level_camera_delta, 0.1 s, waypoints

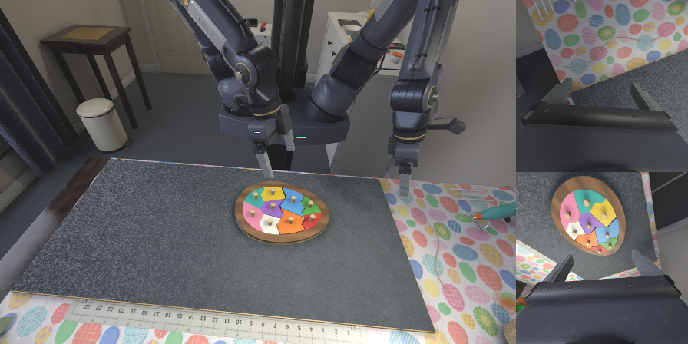R 66 409 457, 29 94 -18, 51 0 86, 110. L 410 459 452, 31 93 -18, -50 0 -87, 110. Base. Camera 593, 2 71 71, 100 -3 0

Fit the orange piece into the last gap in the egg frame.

done
